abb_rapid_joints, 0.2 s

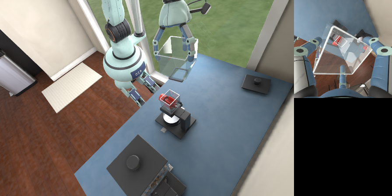R joints 7 3 87 -13 65 74, 488 -117 370, 22 -26 -94, 19 -94 30, 114, tips 0 -66 147, 56 31 147, -56 31 147. Torso joints 175. Base. Camera 747 -443 686, -54 32 -78, 71 67 -22
MoveAbsJ [7.5,3.3,86.7,-12.9,65.0,74.0], vmax, fine, tool0;
g_MoveTo 113.6;
Set_thumb [0.0,-65.7,146.9];
Set_index [56.4,31.4,146.8];
Set_middle [-56.0,31.1,146.8];
Set_torso [174.8];
Set_base [0.0,0.0,0.0];

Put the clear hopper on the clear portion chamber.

MoveAbsJ [13.1,6.5,85.0,-13.5,64.8,80.5], vmax, fine, tool0;
g_MoveTo 98.9;
Set_thumb [0.0,-55.1,147.5];
Set_index [40.4,25.4,147.8];
Set_middle [-39.1,24.2,147.8];
Set_base [0.0,-0.1,0.0];
